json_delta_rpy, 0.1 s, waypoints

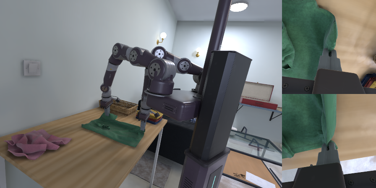R 264 73 55, 7 -8 -99, 55 -83 11, 3. L 527 219 77, 15 -21 -97, 54 -80 26, 4. Base. Camera -388 650 463, 77 -61 -19, -59 -79 14

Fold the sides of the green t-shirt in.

{"right": {"position": {"x": -13.9, "y": 21.4, "z": -4.4}, "rotation": {"roll": -2.3, "pitch": -0.8, "yaw": 0.0}, "grip": 0.04}, "left": {"position": {"x": -18.4, "y": 29.3, "z": -6.4}, "rotation": {"roll": -4.6, "pitch": -2.9, "yaw": 0.2}, "grip": 0.05}, "base": {"forward": 0.0, "left": 0.0, "turn_left": -0.1}}
